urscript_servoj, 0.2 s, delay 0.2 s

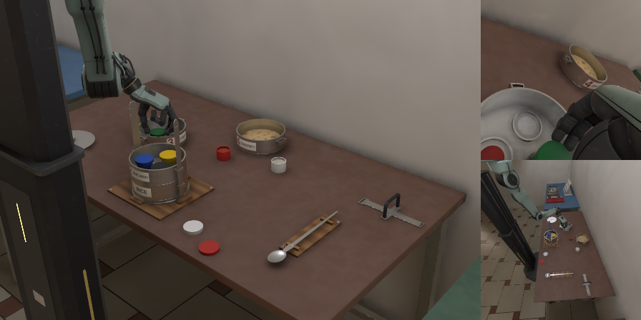R joints -47 16 65 -36 -89 99, 495 268 65, -4 -2 -100, 64 -77 -1, 49, tips 19 20 149, 31 88 150, 8 88 150, -14 52 67. Torso joints 829. Base. Camera -752 -1170 999, 66 57 -49, 64 -76 -2
servoj([-0.8209, 0.2855, 1.1402, -0.6234, -1.5567, 1.7311])
rq_move(148)
set_thumb([0.019, 0.020, 0.149])
set_index([0.031, 0.088, 0.150])
set_middle([0.008, 0.088, 0.150])
set_ring([-0.014, 0.052, 0.067])
set_torso([0.829])
set_base([0.000, 0.000, 0.0000])

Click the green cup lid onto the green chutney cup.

servoj([-0.8213, 0.2945, 1.0855, -0.6245, -1.5170, 1.7594])
rq_move(181)
set_thumb([0.019, 0.031, 0.148])
set_index([0.030, 0.083, 0.149])
set_middle([0.008, 0.082, 0.149])
set_ring([-0.014, 0.051, 0.068])
set_base([0.000, 0.000, 0.0001])
